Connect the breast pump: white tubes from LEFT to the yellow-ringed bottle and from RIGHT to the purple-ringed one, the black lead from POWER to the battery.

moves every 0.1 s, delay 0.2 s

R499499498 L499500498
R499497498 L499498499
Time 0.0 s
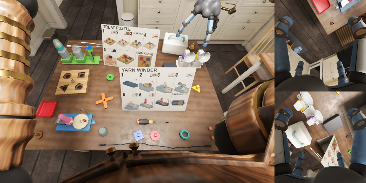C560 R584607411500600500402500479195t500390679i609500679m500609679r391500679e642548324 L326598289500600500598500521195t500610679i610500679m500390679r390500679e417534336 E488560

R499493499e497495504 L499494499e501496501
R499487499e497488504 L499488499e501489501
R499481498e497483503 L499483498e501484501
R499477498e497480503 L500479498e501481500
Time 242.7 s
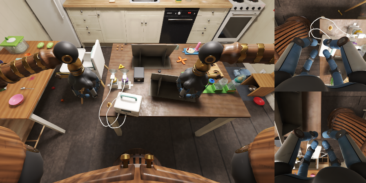C557 R567643339500600500430500429026t500477679i523500679m500523679r477500679e658547294 L432644339500600500429500570032t500526679i525500679m500474679r474500679e341585290 E500557

B496461508
B496458508
R501499499 B495455509
B495452510
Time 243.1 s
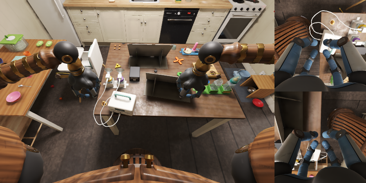C557 R567644339500600500430500429026t500477679i523500679m500523679r477500679e658547294 L432644339500600500429500570032t500526679i525500679m500474679r474500679e341585290 E500557

L501499498 B495449510
B494447510
B494445511
B494442511
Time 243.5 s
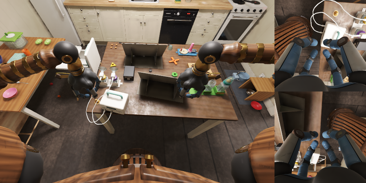C557 R567643339500600500430500429026t500477679i523500679m500523679r477500679e658547294 L432644339500600500429500570032t500526679i525500679m500474679r474500679e341585290 E500557

B494440511
B494439512
B494437513
B493435513
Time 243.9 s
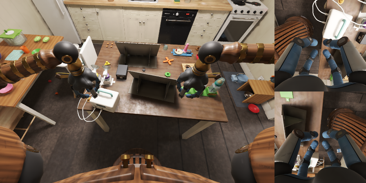C557 R567643339500600500430500429026t500477679i523500679m500523679r477500679e658547294 L432644339500600500429500570032t500526679i525500679m500474679r474500679e341585290 E500557

B493434513
B493434513
B493433513
B493432513
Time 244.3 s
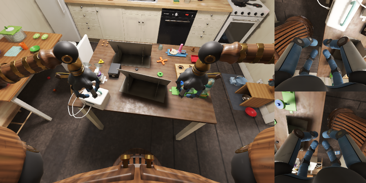C557 R567643339500600500430500429026t500477679i523500679m500523679r477500679e657547294 L432644339500600500429500570032t500526679i525500679m500474679r474500679e340585290 E500557

B493432513
B493432513
B494432513
B494433514
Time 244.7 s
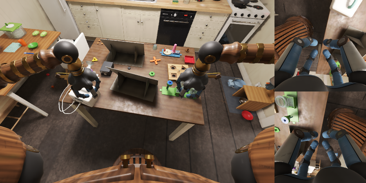C557 R567643339500600500430500429026t500477679i523500679m500523679r477500679e657547294 L432644339500600500429500570032t500526679i525500679m500474679r474500679e340585290 E500557

B493434514
B493435513
B493435512
B494437512
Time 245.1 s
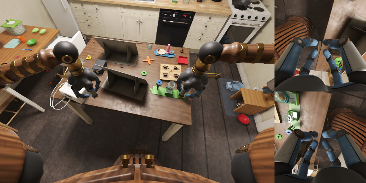C557 R567644339500600500430500429026t500477679i523500679m500523679r477500679e657547294 L432644339500600500429500570032t500526679i525500679m500474679r474500679e340585290 E500557

B494438512
B494440512
B494442512
B494445511
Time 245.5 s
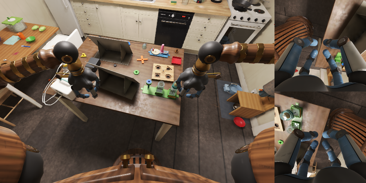C557 R567643339500600500430500429026t500477679i523500679m500523679r477500679e657547294 L432643339500600500429500570032t500526679i525500679m500474679r474500679e340585291 E500557

B494447510
B495449510
B495452510
B495455509
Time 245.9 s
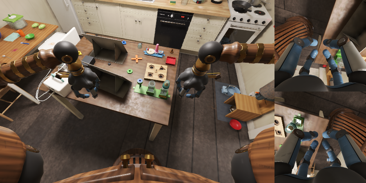C557 R567644339500600500430500429026t500477679i523500679m500523679r477500679e657547294 L432643339500600500429500570032t500526679i525500679m500474679r474500679e340585290 E500557

B495458508
B496461507
B496464507
B497468507
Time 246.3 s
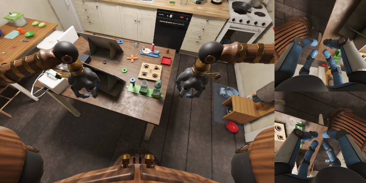C557 R567644339500600500430500429026t500477679i523500679m500523679r477500679e657547294 L432643339500600500429500570032t500526679i525500679m500474679r474500679e340585290 E500557

B497471506
B497475504
B498479504
B498483504
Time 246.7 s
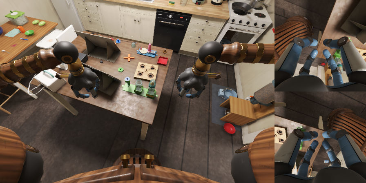C557 R567644339500600500430500429026t500477679i523500679m500523679r477500679e657547294 L432643339500600500429500570032t500526679i525500679m500474679r474500679e340585290 E500557

B498486503
B499490502
B500494501
hold
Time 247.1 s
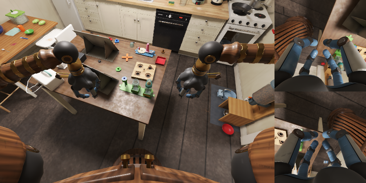C557 R567644339500600500430500429026t500477679i523500679m500523679r477500679e657547294 L432643339500600500429500570032t500526679i525500679m500474679r474500679e340585290 E500557

B500496503
B501491508
B502485513
B502479517
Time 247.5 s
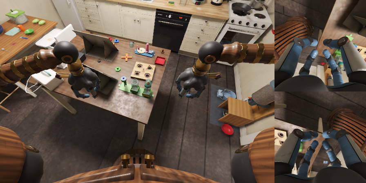C557 R567644339500600500430500429026t500477679i523500679m500523679r477500679e657547294 L432644339500600500429500570032t500526679i525500679m500474679r474500679e340585290 E500557

B503473522
B504468527
B505463532
B505458536
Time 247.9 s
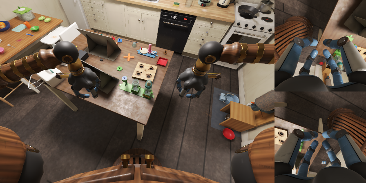C557 R567643339500600500430500429026t500477679i523500679m500523679r477500679e658547294 L432644339500600500429500570032t500526679i525500679m500474679r474500679e341585291 E500557

B506453540
B507450543
B508446546
B508443548
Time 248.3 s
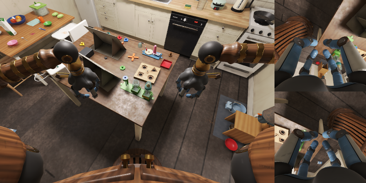C557 R567643339500600500430500429026t500477679i523500679m500523679r477500679e658547294 L432644339500600500429500570032t500526679i525500679m500474679r474500679e341585290 E500557

B508440550
B509438552
B510437554
B510436555
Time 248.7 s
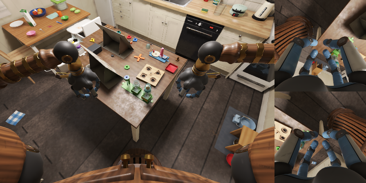C557 R567643340500600500430500429026t500477679i523500679m500523679r477500679e657547295 L432644339500600500429500570032t500526679i525500679m500474679r474500679e340585291 E500557

B510435555
B510435555
B509436555
B509438554
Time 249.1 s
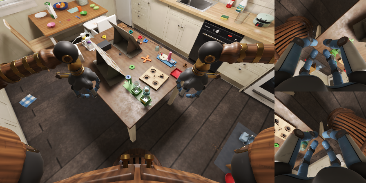C557 R567643340500600500430500429026t500477679i523500679m500523679r477500679e657547295 L432644339500600500429500570032t500526679i525500679m500474679r474500679e340585291 E500557

B509440552
B509442550
B508444547
B507447544
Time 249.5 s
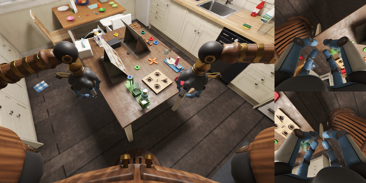C557 R567644340500600500430500429026t500477679i523500679m500523679r477500679e657547295 L432643339500600500429500570032t500526679i525500679m500474679r474500679e340585291 E500557

B506451542
B506456538
B505460534
B504465530
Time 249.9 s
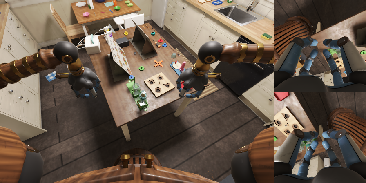C557 R567644339500600500430500429026t500477679i523500679m500523679r477500679e657547294 L432643339500600500429500570032t500526679i525500679m500474679r474500679e339585290 E500557

B504470525
B503476520
B502482516
R498499498 B501488511
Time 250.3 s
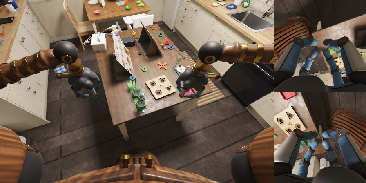C557 R566644339500600500430500429026t500477679i523500679m500523679r477500679e657547294 L431643339500600500429500570032t500526679i525500679m500474679r474500679e339585290 E500557

B501493506
hold
B500496501
B500491503
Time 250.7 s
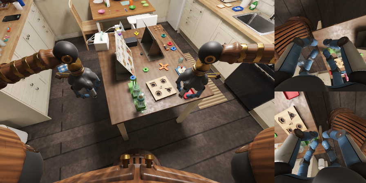C557 R566644339500600500430500429026t500477679i523500679m500523679r477500679e656547294 L431643339500600500429500570032t500526679i525500679m500474679r474500679e339585290 E500557

B500486506
B500481508
B500476509
B500472511
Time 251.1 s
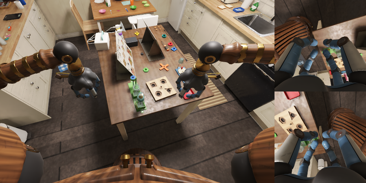C557 R567643339500600500430500429026t500477679i523500679m500523679r477500679e659547294 L432644339500600500429500570032t500526679i525500679m500474679r474500679e341585290 E500557

B500468513
B501464515
B501460517
B501456518
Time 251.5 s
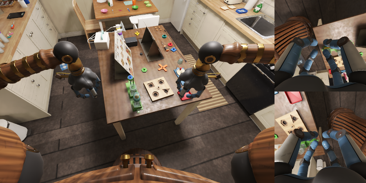C557 R567643339500600500430500429026t500477679i523500679m500523679r477500679e657547294 L432644339500600500429500570032t500526679i525500679m500474679r474500679e340585290 E500557

B501452520
B501449521
B501447522
B501444523
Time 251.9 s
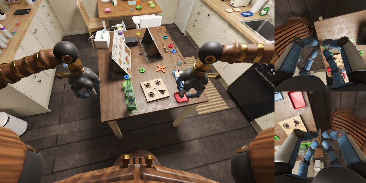C557 R567643339500600500430500429026t500477679i523500679m500523679r477500679e658547294 L432644339500600500429500570032t500526679i525500679m500474679r474500679e341585290 E500557

B501441524
B501439525
B502438526
B502436527
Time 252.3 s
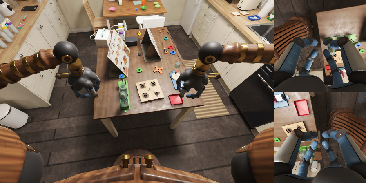C557 R567643339500600500430500429026t500477679i523500679m500523679r477500679e658547294 L432644339500600500429500570032t500526679i525500679m500474679r474500679e341585290 E500557

B501434527
B501434527
B502434527
B502434527
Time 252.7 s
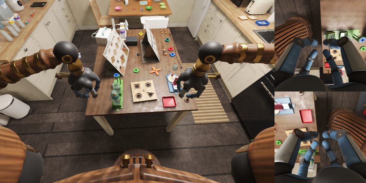C557 R567644339500600500430500429026t500477679i523500679m500523679r477500679e657547294 L432644339500600500429500570032t500526679i525500679m500474679r474500679e340585290 E500557

B502434527
B502434527
B501435527
B501437526
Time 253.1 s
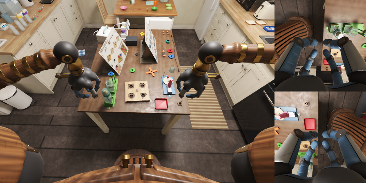C557 R567644339500600500430500429026t500477679i523500679m500523679r477500679e657547295 L432643339500600500429500570032t500526679i525500679m500474679r474500679e340585291 E500557

B502439525
B502441525
B501443524
B501445522
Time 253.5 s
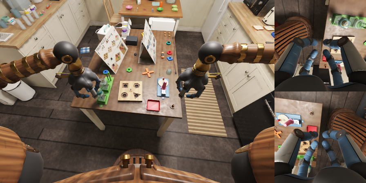C557 R567644339500600500430500429026t500477679i523500679m500523679r477500679e657547295 L432643339500600500429500570032t500526679i525500679m500474679r474500679e340585291 E500557

B501448521
B501451520
B501455519
B500459517
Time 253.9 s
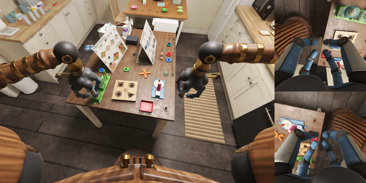C557 R567644339500600500430500429026t500477679i523500679m500523679r477500679e657547294 L432643339500600500429500570032t500526679i525500679m500474679r474500679e340585290 E500557

B500463516
B501466514
B501470512
B500475510
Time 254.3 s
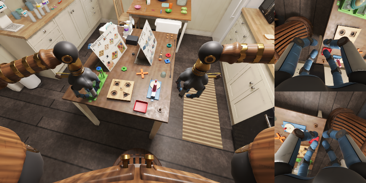C557 R566644339500600500430500429026t500477679i523500679m500523679r477500679e657547294 L432643339500600500429500570032t500526679i525500679m500474679r474500679e339585290 E500557

B500480509
B500484507
B500489504
B500494502
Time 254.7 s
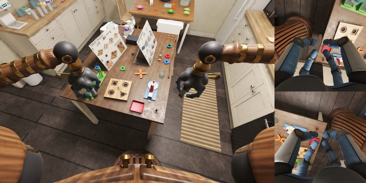C557 R566644339500600500430500429026t500477679i523500679m500523679r477500679e656547294 L431643339500600500429500570032t500526679i525500679m500474679r474500679e339585290 E500557

B500497502
B499496504
B499491508
B499484513
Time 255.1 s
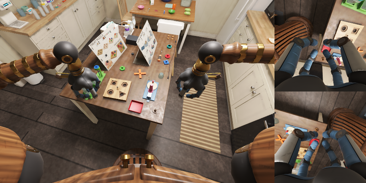C557 R567644339500600500430500429026t500477679i523500679m500523679r477500679e657547294 L432643339500600500429500570032t500526679i525500679m500474679r474500679e340585290 E500557

B498477519
B498472524
B498466528
B497461532
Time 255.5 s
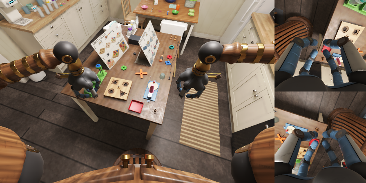C557 R567643339500600500430500429026t500477679i523500679m500523679r477500679e659547294 L432644339500600500429500570032t500526679i525500679m500474679r474500679e342585290 E500557

B497457536
B497453540
B497449543
B497445546
